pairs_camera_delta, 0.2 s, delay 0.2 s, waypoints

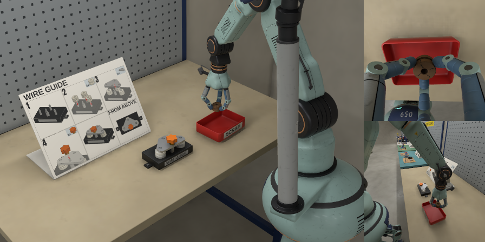R 133 -59 1889, -1 84 54, 97 -13 21, 30, tips 0 -23 145, 20 12 145, -19 11 145. Base. Camera 1046, -1 -85 -53

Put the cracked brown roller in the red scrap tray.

position x=+11 y=+14 z=+5 rotation rx=-0.3 ry=+0.0 rz=-0.5 grip=-14 thumb thumb_x=+0 thumb_y=+9 thumb_z=-4 index index_x=-12 index_y=-7 index_z=-6 middle middle_x=+12 middle_y=-7 middle_z=-6
